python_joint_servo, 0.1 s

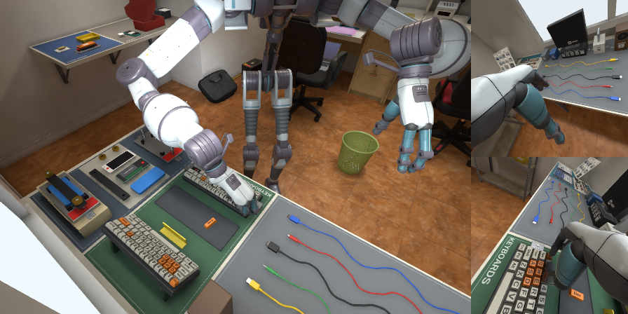R joints 66 52 -58 97 73 -55 -4, 707 -225 36, -12 4 -99, 75 66 -6, 7, tips 24 38 133, 26 77 135, 9 54 86. L joints 85 45 -57 113 48 -90 55, 731 162 290, 0 0 -100, -100 0 0, 119, tips 21 14 152, 30 -130 154, 6 -130 154. Torso joints 508. Base. Camera 1177 -274 722, -71 5 -70, 8 100 -1
right.servo_j([1.144, 0.908, -1.017, 1.686, 1.278, -0.965, -0.074])
right.gripper.move(0.007)
right.move_thumb(0.024, 0.038, 0.133)
right.move_index(0.026, 0.077, 0.135)
right.move_middle(0.009, 0.054, 0.086)
left.servo_j([1.483, 0.793, -1.000, 1.973, 0.839, -1.569, 0.965])
left.gripper.move(0.119)
left.move_thumb(0.021, 0.014, 0.152)
left.move_index(0.030, -0.130, 0.154)
left.move_middle(0.006, -0.130, 0.154)
torso.move(0.508)
base.move(0.000, 0.000, 0.000)

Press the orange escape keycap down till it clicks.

right.servo_j([1.138, 0.910, -1.018, 1.684, 1.279, -0.963, -0.077])
right.move_thumb(0.024, 0.039, 0.133)
right.move_middle(0.009, 0.054, 0.092)
left.servo_j([1.482, 0.793, -1.000, 1.972, 0.839, -1.568, 0.965])
